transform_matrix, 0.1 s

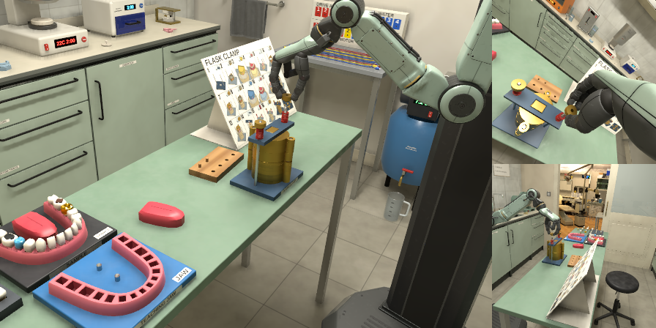R 276 -422 1091, 0 0 -100, 19 -98 0, 20, tips 19 35 148, 31 74 150, 8 74 150, -13 51 68. Base. Camera 1207 251 1489, -67 -57 -48, -68 73 6
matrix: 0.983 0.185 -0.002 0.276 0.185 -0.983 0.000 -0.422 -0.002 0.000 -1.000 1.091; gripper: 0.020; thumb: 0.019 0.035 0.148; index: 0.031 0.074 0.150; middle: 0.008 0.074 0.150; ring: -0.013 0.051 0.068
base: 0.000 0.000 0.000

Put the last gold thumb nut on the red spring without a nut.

matrix: 0.983 0.185 0.002 0.276 0.185 -0.983 0.000 -0.421 0.002 0.000 -1.000 1.086; gripper: 0.005; thumb: 0.022 0.055 0.142; index: 0.029 0.062 0.146; middle: 0.008 0.066 0.146
